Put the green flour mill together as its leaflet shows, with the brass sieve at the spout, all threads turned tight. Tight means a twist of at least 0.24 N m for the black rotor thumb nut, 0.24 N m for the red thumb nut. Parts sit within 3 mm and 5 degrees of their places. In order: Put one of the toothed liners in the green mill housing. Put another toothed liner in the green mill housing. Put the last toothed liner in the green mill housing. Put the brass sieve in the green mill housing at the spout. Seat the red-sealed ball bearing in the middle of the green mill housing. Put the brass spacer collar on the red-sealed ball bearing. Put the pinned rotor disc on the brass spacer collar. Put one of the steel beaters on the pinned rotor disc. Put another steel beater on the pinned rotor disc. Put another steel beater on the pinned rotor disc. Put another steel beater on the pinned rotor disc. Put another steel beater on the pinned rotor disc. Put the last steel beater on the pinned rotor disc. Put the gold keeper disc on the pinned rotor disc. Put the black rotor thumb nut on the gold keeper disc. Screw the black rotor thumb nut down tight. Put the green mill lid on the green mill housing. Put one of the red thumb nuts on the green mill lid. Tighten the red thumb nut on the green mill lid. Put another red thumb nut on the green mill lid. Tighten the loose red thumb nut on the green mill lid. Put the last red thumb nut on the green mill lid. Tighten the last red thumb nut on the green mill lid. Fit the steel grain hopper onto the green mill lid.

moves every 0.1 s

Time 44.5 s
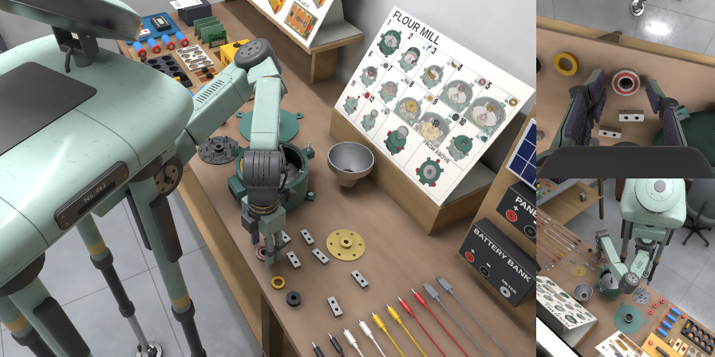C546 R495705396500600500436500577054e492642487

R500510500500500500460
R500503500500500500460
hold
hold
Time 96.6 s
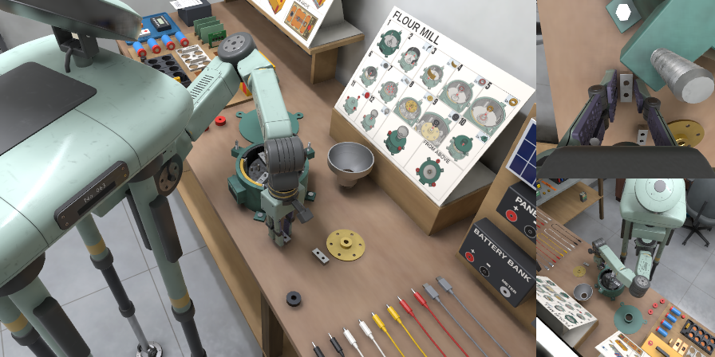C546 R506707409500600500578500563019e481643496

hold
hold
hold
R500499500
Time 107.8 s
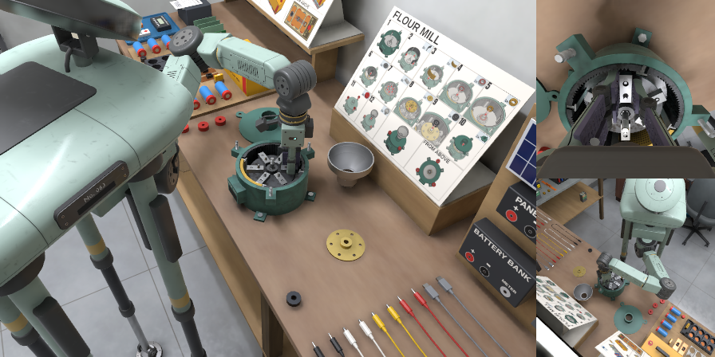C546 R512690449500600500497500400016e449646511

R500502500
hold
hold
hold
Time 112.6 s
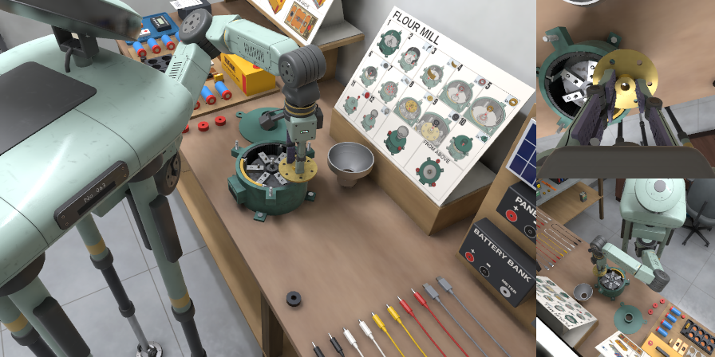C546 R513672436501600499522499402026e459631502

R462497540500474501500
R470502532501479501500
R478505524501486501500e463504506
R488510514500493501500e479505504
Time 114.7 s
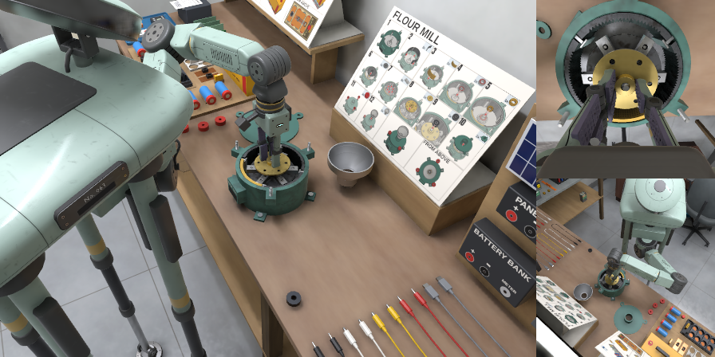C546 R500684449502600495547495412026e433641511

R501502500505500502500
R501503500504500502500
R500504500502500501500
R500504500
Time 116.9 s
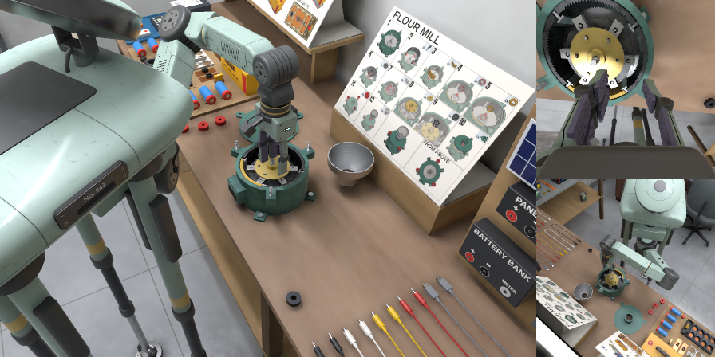C546 R503674433500600501558500419046e446629505

R508496439499484500500e567496478
R508499438499484500500e570502472
R508505438499485500500e569505467
R508513441499487500500e564509463
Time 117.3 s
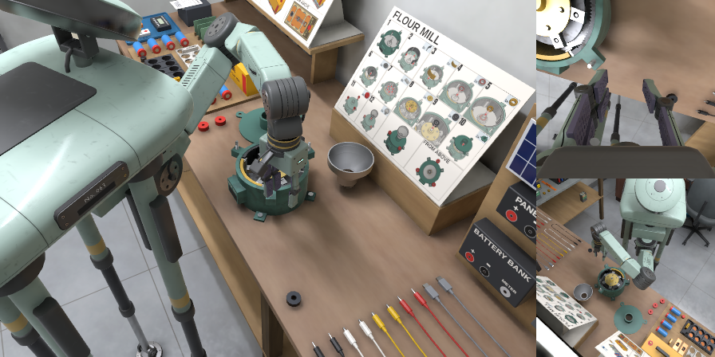C546 R506675407500600500575500434046e475629493

R508521442499486500500e560512459
R508527444499484500500e556519457
R507530446499484500500e546514456
R507532446499484499500e543518453
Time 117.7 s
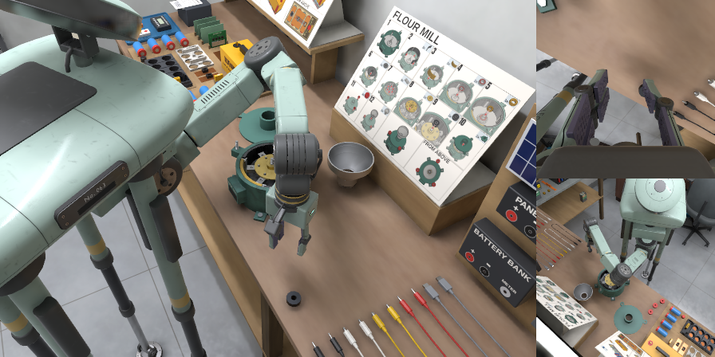C546 R509686383499600501588501452046e499634474

R507529452499486499500e534517458
R505527460499489499500
R504524473499493499500
R502521487
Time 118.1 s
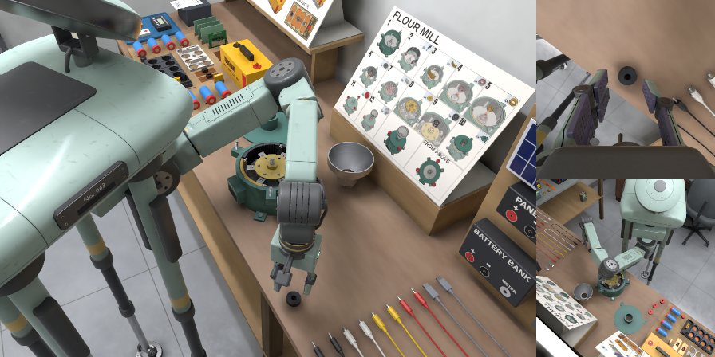C546 R511696368500600501594500465046e510638458

R502515496
R501507500
hold
hold
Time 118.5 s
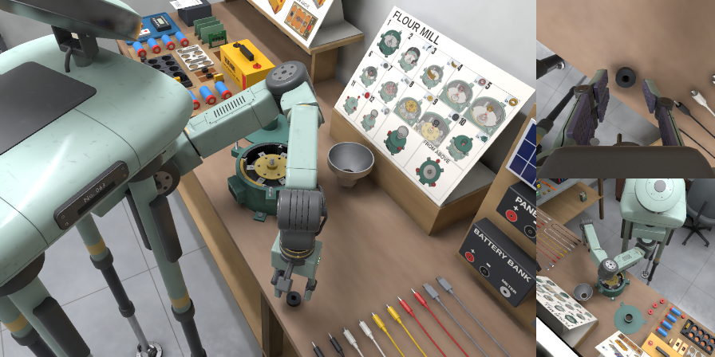C546 R511700367500600500594500465046e511640458

R500508500
R500515499
R500518499500500501500
R500516500500500501460
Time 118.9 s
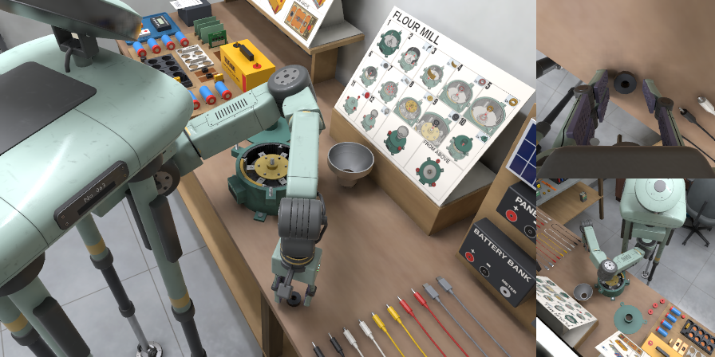C546 R511706367500600500594500465046e512642457

R499510501500500500460
R499503500500500499460
R500500500500500500460
hold
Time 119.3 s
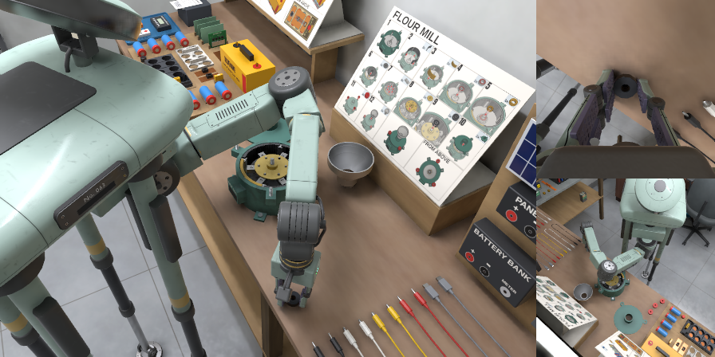C546 R511707367500600500594500465031e512643457

hold
R500499500
R500492500
R500483501
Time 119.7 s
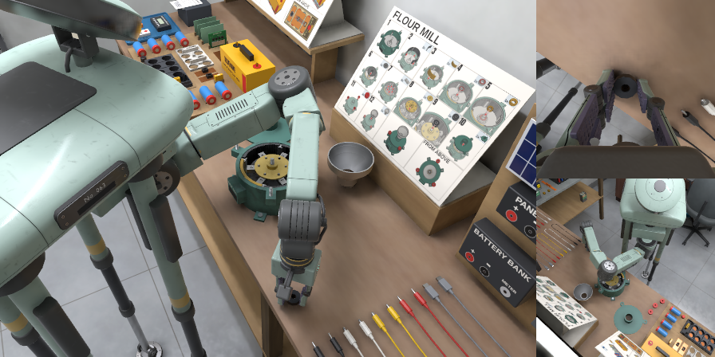C546 R511705367500600500594500465030e512643458

R500479504500498500500
R499480508500493500500
R498480516500482500500e489490515
R497480524500470500500e488498522
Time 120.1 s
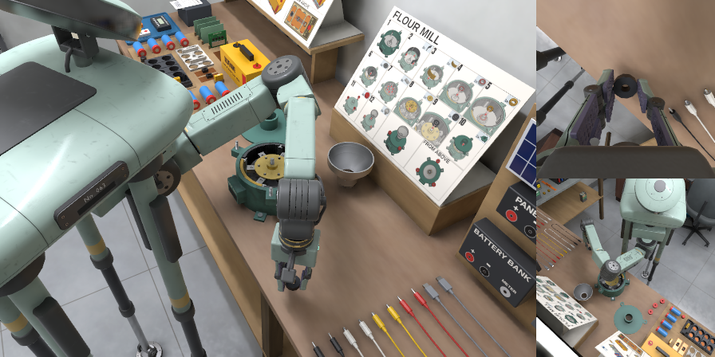C546 R510696372500600500599500483030e509639461

R496480529500460500500e483495527
R496480531501454500500e482495528
R496480531501453501500e481495526
R496481531500451501500e475488527
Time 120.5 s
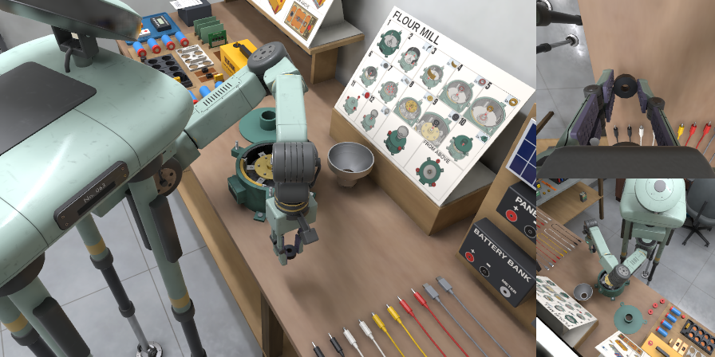C546 R509687385500600499587500549030e501637474

R496482530500452501500e477494525
R496481530501451500500e475492524
R496482532501451501500e470489524
R496482534501451501500e469493526
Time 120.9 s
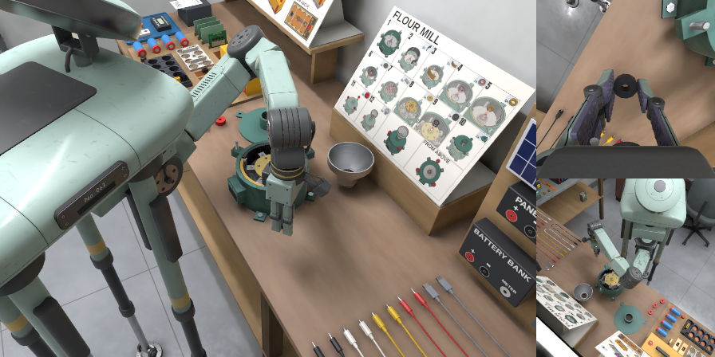C546 R507679399500600500532500595030e489633485

R495483539500452500500e463496528
R495485544500452500500e452490529
R494489544500452501500e446486525
R494492541501452501500e457498522
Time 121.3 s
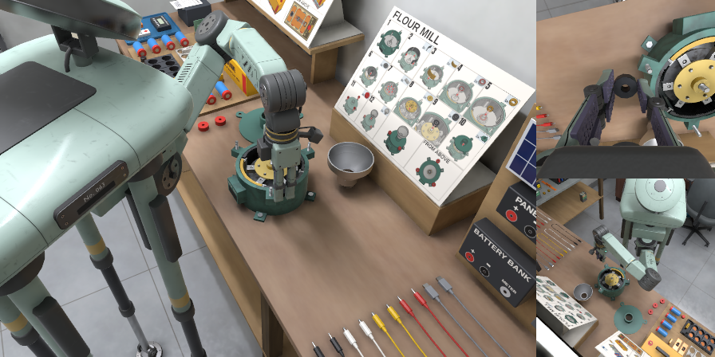C546 R505674417500600499462501592030e470629497

R495496538501452501500e462502517
R496499536500452500500e457495513
R496500534500452500500e462500512
R495499535500452500500e463502510
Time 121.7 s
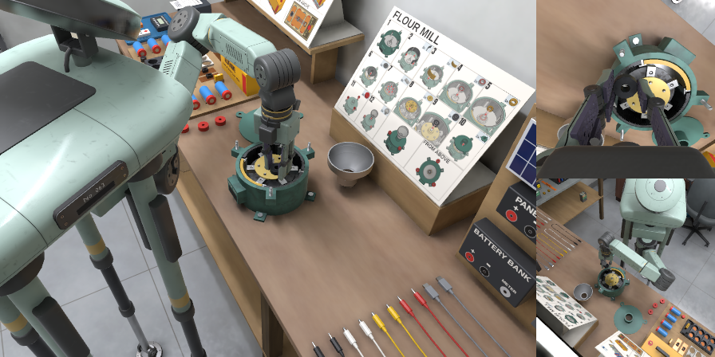C546 R503673432500600499410501544030e452630504

R495500537500453501500e458497506
R495500536501455501500e456490501
R496502530501464500500
R497505522501475500500
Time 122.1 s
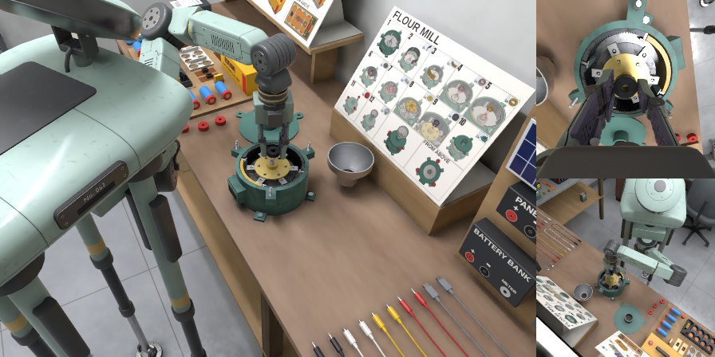C546 R501674447500600500401500486030e435628505

R498510513500488500500
R500513506500497500500
R500509502
hold
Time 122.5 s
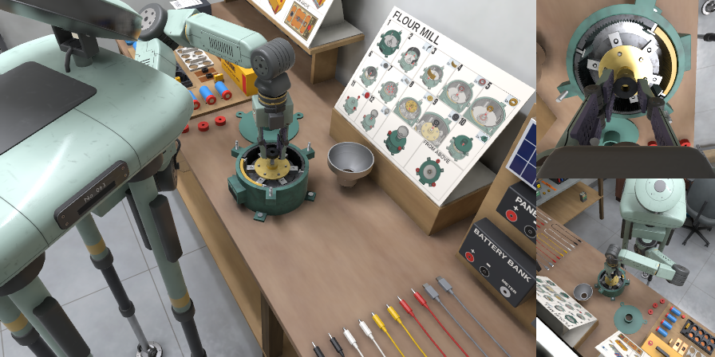C546 R500678449500600500402500480030e431628506

hold
hold
R500502500
R500504500
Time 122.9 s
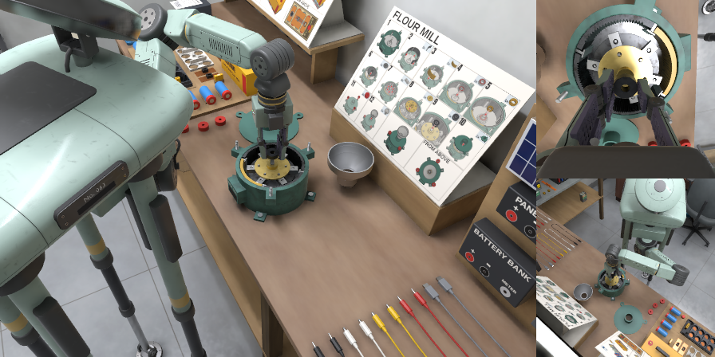C546 R500678449500600500402500480030e431628506

R500506500
R500508500
R500509500
R500508500500504499500
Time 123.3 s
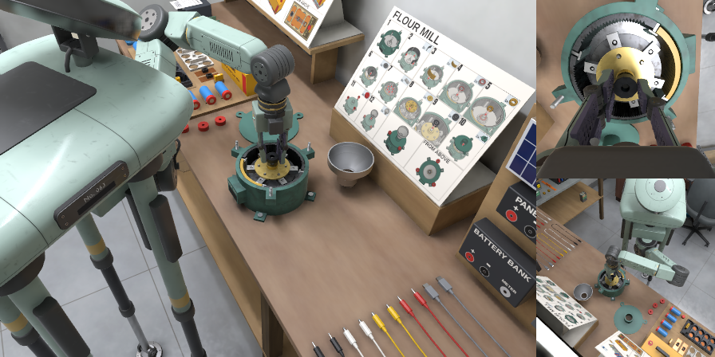C546 R500682449500600500402500481030e431629506

R501505500500524499500e510520509
R501502500500547500500e519533514
R501502500500558500500
R501502499500560500500e514524508
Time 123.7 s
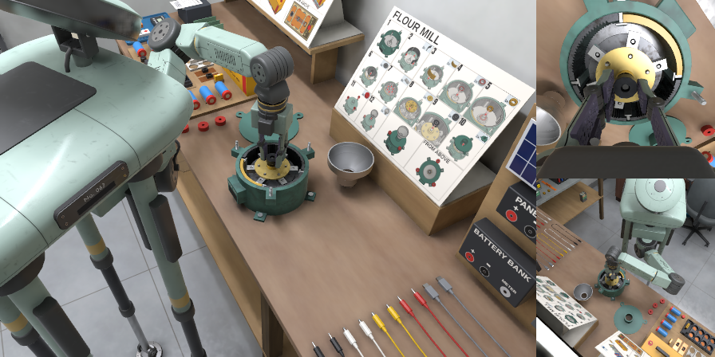C546 R500682449500600500411500547030e437640511

R501502499500560500500e506508502
R501502499500560500500e500499500
R501502499500561500500e500498499
R501502499500562500500e503504501
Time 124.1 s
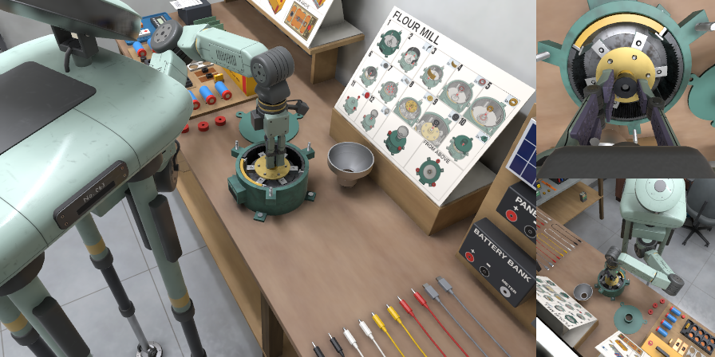C546 R501682449500600500469500595030e438642511

R501502499500561500500e502503501
R500502499500561500500e500498499
R500502499501561500500e499496499
R500502499501560500500e504502500
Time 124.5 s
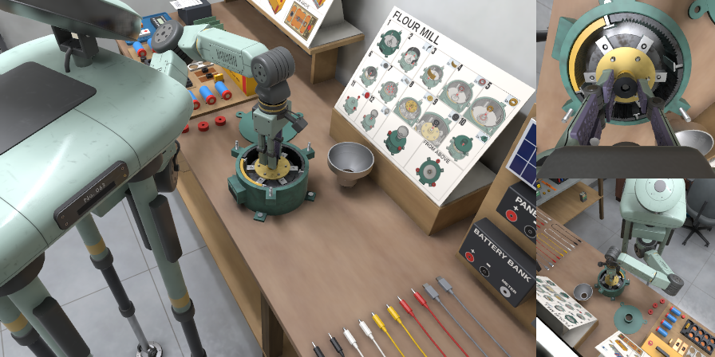C546 R501683449500600500564500577030e438642511

R500502499500560500500e503504501
R500502499500560500500e500500500
R500502499500562500500e498498500
R500502499500561500500e500501500
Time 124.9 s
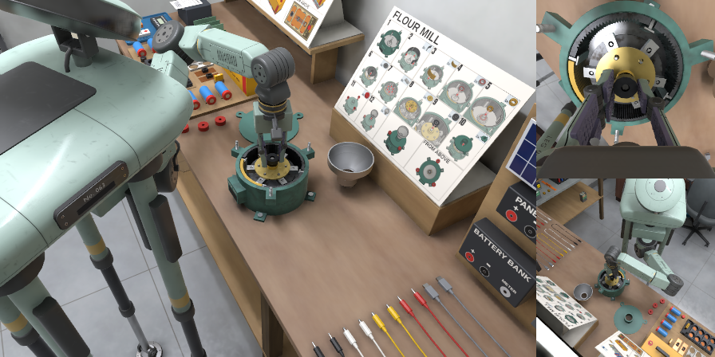C546 R501683449500600500599500510030e439642511

R500502499500561500500e500502501
R499502499500562500500e499501501
R499502499500561500500e500503501
R500502499500561500500e500503501
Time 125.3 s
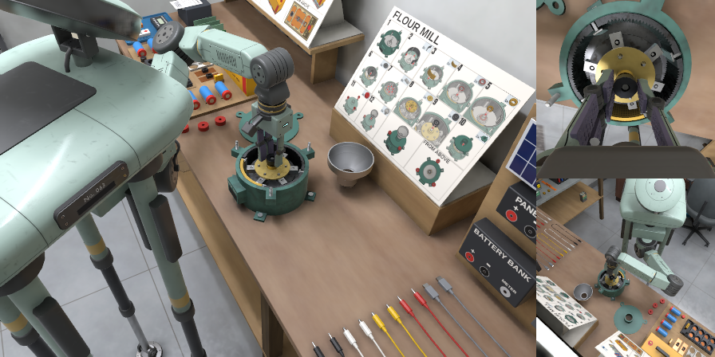C546 R500683449500600501562500422030e439643511

R500502500500561500500e499500500
R500502500500561500500e498499500
R500502500500561500500e502507502
R500502500500556500500
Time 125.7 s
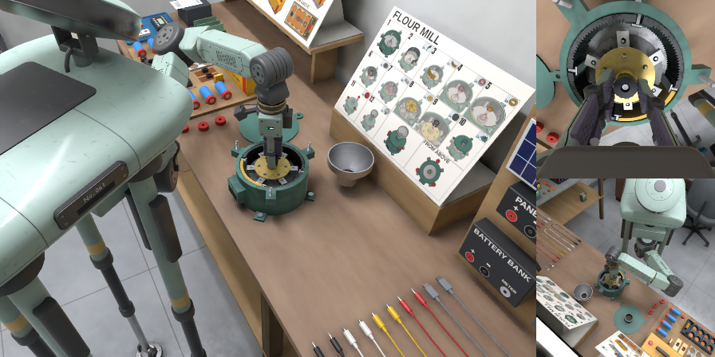C546 R500683449500600500489500401030e439644512

R500502500500536500500
R500502500500513500500
hold
hold
R500502500500501500510
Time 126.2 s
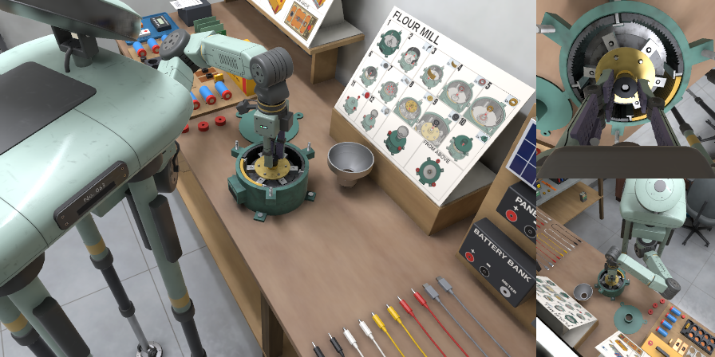C546 R500683449500600500459500409030e442649513

hold
hold
hold
hold
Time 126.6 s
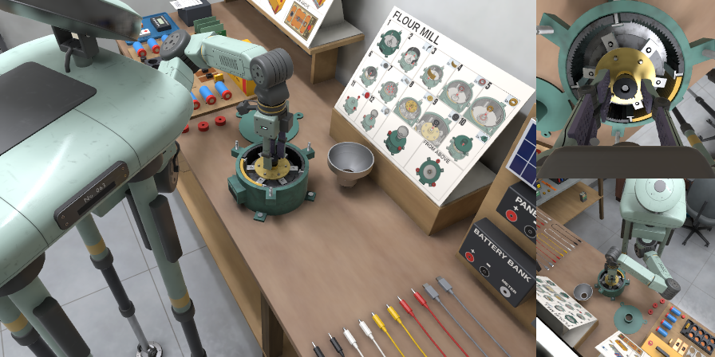C546 R500683449500600500458500409040e442649513

hold
R500500500500487500500
R500499499500466500500e487475494
R500499499500451500500
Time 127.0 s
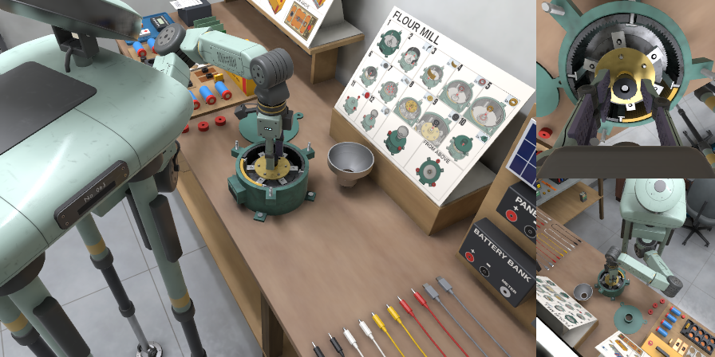C546 R500683449500600500480500402040e439644512

R500500500500446500500
R500500500499444500500e484474490
R500500500499445500500e491484493
R500499500500446500500e497495498
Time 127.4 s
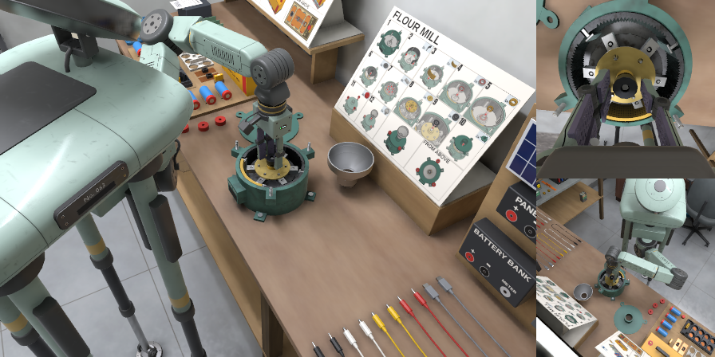C546 R500683449500600500566500425040e433633508

R501500500500445500500e501500500
R501500500499446500500e500501500
R500500500500445500500e501503502
R500500500500444500500e501502501
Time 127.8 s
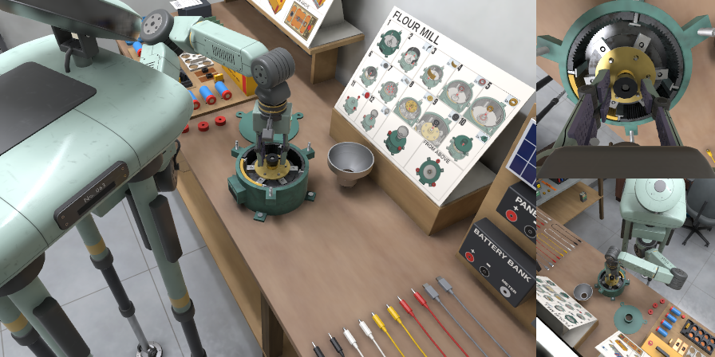C546 R500683449500600500600500496040e433633508

R500500500500444499500e500501500
R500500500500445500500e500501501
R500500500500446500500e500500500
R500500500500445500500e498498499
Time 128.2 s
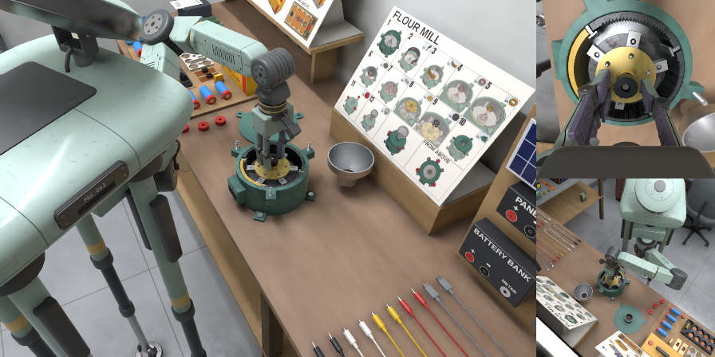C546 R501683449500600500572500570040e434633508

R500499500500445500500e498498499
R500499500500445500500e500499500
R500500500500446500500e499500501
R500500500500445500500e501503502
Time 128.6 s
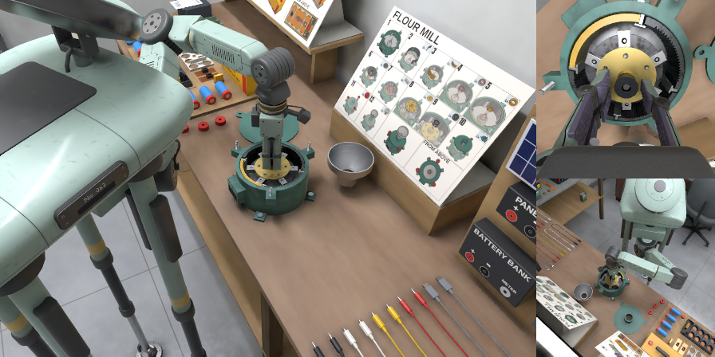C546 R501683449500600500497500600040e433633508

R500500500500445500500e500502501
R500500500500445500500e500500500
R500500500500446500500e500501501
R500500500500446500500e500500500
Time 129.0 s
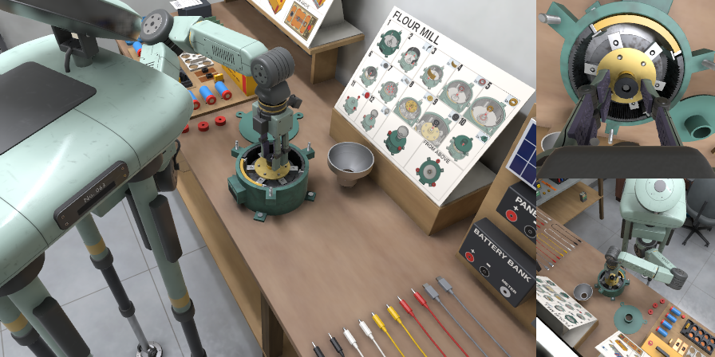C546 R501683449500600500425500567040e433633508

R500500500500445500500e498497499
R500500500500445500500e498498499
R500500500500444500500e500500500
R500500500500456500460e500500500
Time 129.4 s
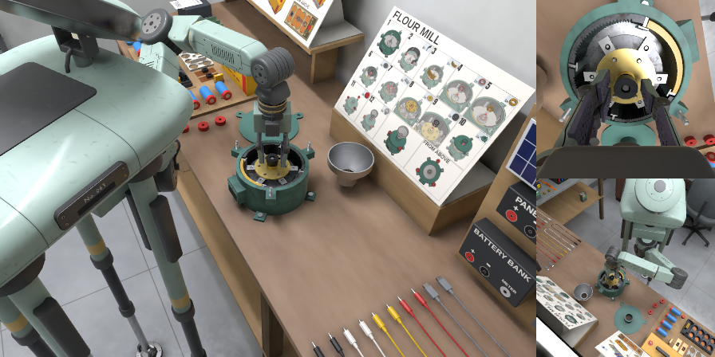C546 R501683449500600500400500493040e433633508

R500499500500479500500
hold
R500500500
hold
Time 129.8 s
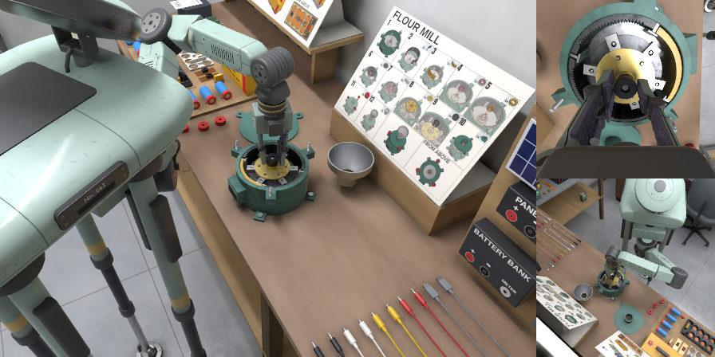C546 R500683449500600500402500482031e433632508

hold
R500500500500514500500
R500500500500537500500e514525510
R500500500500554500500
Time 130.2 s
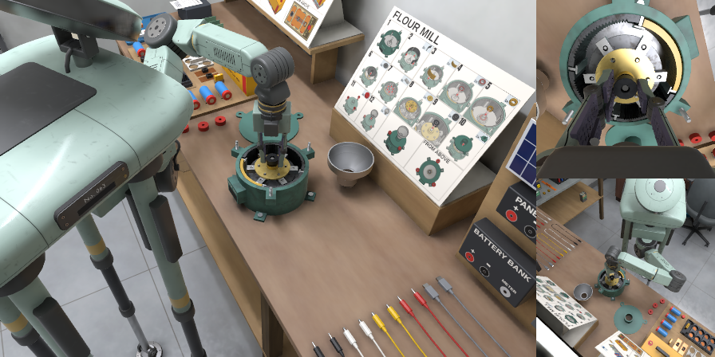C546 R500683449500600500402500517030e435637509

R501500500500560500500e514524509
R501500500500561500500e504507503
R501500500500561500500e501502501
R501500500500561500500e501503501
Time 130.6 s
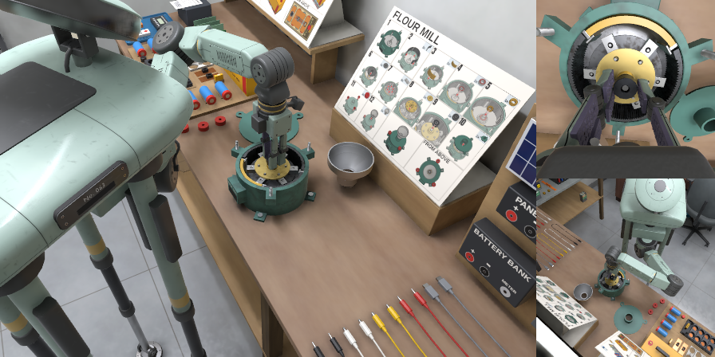C546 R500683449500600500443500582030e439643511

R501500500500560500500e501501500
R501500499500561500500e499498500
R501500499500561500500e498495499
R501500499500561500500e500499500
